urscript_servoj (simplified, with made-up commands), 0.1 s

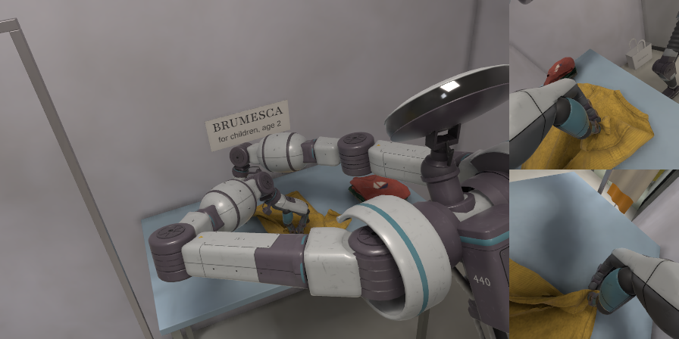R joints 110 -11 -95 30 104 -69 -55, 863 215 26, 1 -31 -95, -2 95 -31, 6, tips 23 46 151, 30 69 152, 6 76 153. L joints 109 50 -96 105 111 -55 -57, 630 106 40, -1 1 -100, 20 98 1, 0, tips 21 -47 154, 29 -63 155, 6 -61 154. Torso joints 420. Base. Camera -385 609 1030, 80 -30 -53, -42 -90 -13
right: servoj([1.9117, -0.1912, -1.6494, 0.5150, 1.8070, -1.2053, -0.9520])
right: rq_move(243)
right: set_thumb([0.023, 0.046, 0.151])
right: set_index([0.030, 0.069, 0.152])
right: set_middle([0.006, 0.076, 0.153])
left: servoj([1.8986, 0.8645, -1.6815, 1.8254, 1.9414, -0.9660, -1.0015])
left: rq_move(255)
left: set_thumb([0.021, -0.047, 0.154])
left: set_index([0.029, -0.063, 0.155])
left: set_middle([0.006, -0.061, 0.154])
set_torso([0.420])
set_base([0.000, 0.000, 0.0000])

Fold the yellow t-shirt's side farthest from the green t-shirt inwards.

right: servoj([1.9151, -0.2113, -1.6606, 0.4864, 1.7968, -1.2259, -0.9517])
right: rq_move(255)
right: set_thumb([0.025, 0.068, 0.142])
right: set_index([0.030, 0.055, 0.147])
right: set_middle([0.006, 0.068, 0.151])
left: set_thumb([0.025, -0.084, 0.138])
left: set_index([0.029, -0.039, 0.144])
left: set_middle([0.007, -0.052, 0.149])
